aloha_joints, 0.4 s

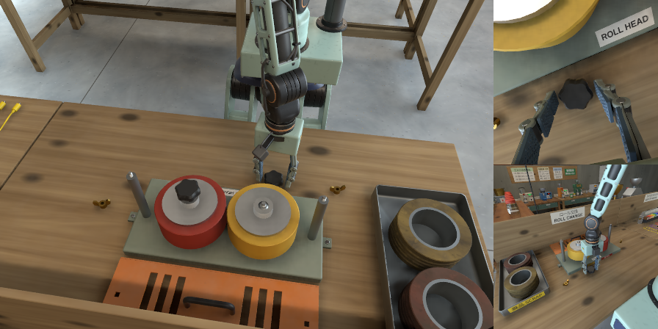R joints 18 32 24 133 -39 20 -133, 373 24 32, 0 0 -100, -13 -99 0, 61. Torso joints 388. Base. Camera 909 30 729, -63 -9 -77, -15 99 1
[0.320, 0.566, 0.427, 2.330, -0.677, 0.357, -2.318, 0.45, 0.388, 0.000, 0.000, 0.000]

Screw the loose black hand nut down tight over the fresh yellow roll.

[0.323, 0.564, 0.431, 2.331, -0.678, 0.358, -2.325, 0.27, 0.388, 0.000, 0.000, 0.000]
